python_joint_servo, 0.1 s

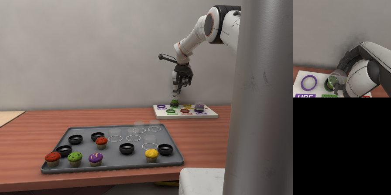R joints -7 60 44 -27 43 24, 947 106 910, 9 11 -99, 96 -28 5, 39, tips 22 36 176, 34 97 178, 9 96 178, -14 60 81, -31 59 74. Torso joints 491. Base. Camera -215 249 1143, 97 2 -22, 3 -100 0
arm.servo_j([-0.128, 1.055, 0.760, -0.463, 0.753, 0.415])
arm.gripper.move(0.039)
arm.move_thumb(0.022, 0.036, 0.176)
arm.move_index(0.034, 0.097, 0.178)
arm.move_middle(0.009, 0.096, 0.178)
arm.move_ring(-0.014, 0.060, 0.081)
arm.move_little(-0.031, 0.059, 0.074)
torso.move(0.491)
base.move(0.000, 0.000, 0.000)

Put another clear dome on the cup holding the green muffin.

arm.servo_j([-0.129, 1.053, 0.764, -0.466, 0.749, 0.421])
arm.gripper.move(0.024)
arm.move_thumb(0.022, 0.041, 0.175)
arm.move_index(0.034, 0.094, 0.177)
arm.move_middle(0.009, 0.095, 0.177)
